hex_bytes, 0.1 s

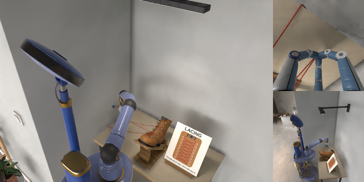R -78 1300 1439, 1 100 0, 62 0 78, 0, tips 0 -7 134, 5 4 134, -6 4 134. Base. Camera 2174, 1 57 82, 100 -2 0

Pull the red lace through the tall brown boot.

7C3832884800800800FFF800800800800800800800800800800800800
